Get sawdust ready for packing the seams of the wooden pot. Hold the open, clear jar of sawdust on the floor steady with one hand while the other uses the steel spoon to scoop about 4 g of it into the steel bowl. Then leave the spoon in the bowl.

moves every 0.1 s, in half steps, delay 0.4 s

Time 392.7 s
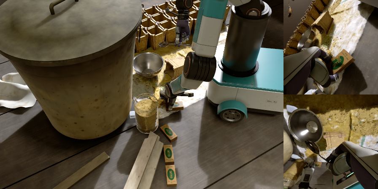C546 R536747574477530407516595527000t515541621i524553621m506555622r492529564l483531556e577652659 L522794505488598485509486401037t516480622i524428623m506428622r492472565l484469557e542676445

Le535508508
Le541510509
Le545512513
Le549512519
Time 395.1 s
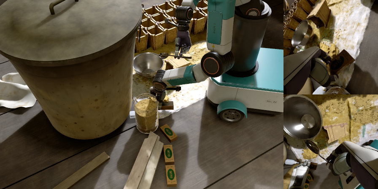C546 R534753553471547417530587538000t515541621i524553621m506555622r492529564l483531556e583670643 L507791506487593467498466406037t515480622i524428623m506428623r492472565l484469557e562686463

R482590473526514494500e497526374 L486500501
R479590485524514494500 L496500500
R472580504518512495500 L500500500500502500500
R469566516510508495500
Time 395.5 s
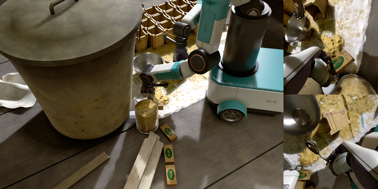C546 R530767538465564432545575548000t515541621i524553621m506555622r492529564l483531556e590687612 L495791506484588456490454412037t516480622i524428623m506429623r492472565l484469557e551688470

R475546520
R483528513502502498500
R493512509
R496502502 Lt500490498
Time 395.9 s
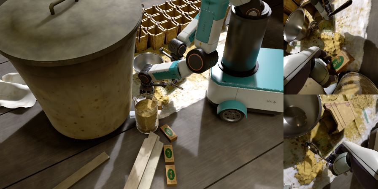C546 R525786537463575446553565554000t515541621i524553621m506555622r492529564l483531556e585691591 L494791506483588455489453413037t516480622i524428623m506429623r492472565l484469557e549688471

hold
hold
Rt501512495m500496498
R500498502
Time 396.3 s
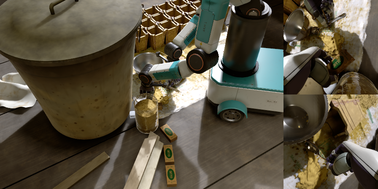C546 R522792539463576447554564554000t515541621i524553621m506555622r492529564l483531556e579691587 L494791505483588455490453413037t516480622i524428623m506429623r492472565l484469557e550688471

hold
hold
R498512494498502504500 L502510498
R495524492495506508500 L502520498
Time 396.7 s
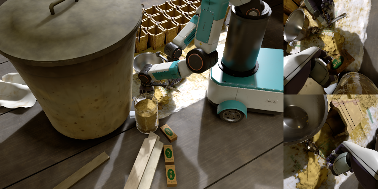C546 R522792539463576447555564554000t515541621i524553621m506555622r492529564l483531556e579691587 L494791506483588455489453413037t516480621i524428623m506429623r492472565l484469557e549688471

R495522486493502509500 L502522500
R497514482496492504500 L500516502
R500506474498484502500e479500491 L501510510506500500500
R502500468498482502500 L501502518510500499500
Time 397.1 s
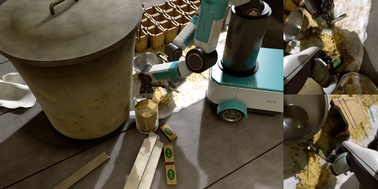C546 R521794539461575447554566553000t515541621i524553621m506555622r492529564l483531556e579691587 L494793505483588455489453413037t516480621i524428623m506429623r492472565l484469557e549688472

R504498468500484500500 L501500520508500499500
R510498467500486500500 L501498518508500499500i499509499
R510500467500488500500
R512500467500490500500e485498487
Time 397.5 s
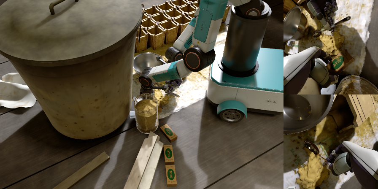C546 R521797534462572442548569554000t515541621i524553621m506555622r492529564l483531556e576691584 L494796507484589457489455411037t516480621i524428623m506429623r492472565l484469557e547688474

R510498471500492500500e483498493 L500500500
R508498477498494500500e490500497
R505500486490498507500e510502503 L500500500
R502502496481502513500e523504514
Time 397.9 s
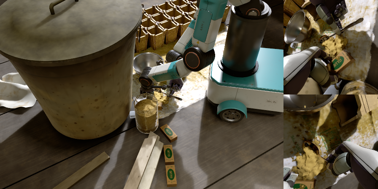C546 R523797527468572438542569559000t515541621i524553621m506555622r492529564l483531556e574690580 L494796510484591461489459409037t516480622i524429623m506429622r492472565l484469557e547689475

R502500500477504518500 L502496500
R500494500475504520500
R502486498476504522500 L500492500
R502480498476506524500 L500488500
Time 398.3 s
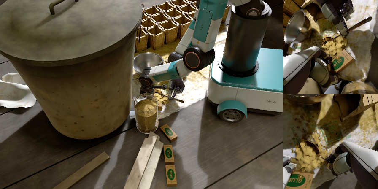C546 R524797522468568434538573556000t515541621i524553621m506555622r492529564l483531556e572690580 L495796510484591461489459409037t515481622i524429623m506429622r492472565l484469557e547689475

R502474498476506524500 L500486500
R502470500475506522500 L498484500
R502466500475504522500 L498482500
R502464502477502522500 L504482498
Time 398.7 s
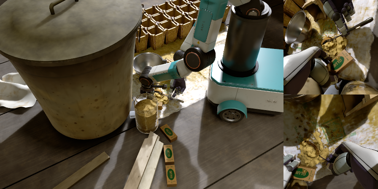C546 R524794521456548424527587540000t515541621i524553621m506555622r492529564l483531556e579691585 L495795510484591461489459409037t515481622i524429623m506429622r492472565l484469557e547688475

R501464514483498515500 L521488490502498500500e527500486
R504462528491492511500 L539492483504498500500
R507456538495486508500 L561488478510496499500
R509450537495484508500 L576480472516490499500
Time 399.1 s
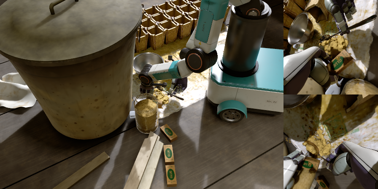C546 R524787521447526419513597523000t515541621i524553621m506555622r492529564l483531556e584691592 L494792510484591461489459409037t515481622i524429623m506429622r492472565l484469557e549688472

R504446522495482508500 L586478466518488499500
R502444496494480506500t503512495 L583478458518490501500
R494450470496484504500e487494519 L570480441518492501500
R491460453498486502500e493504492 L557484426516492499500
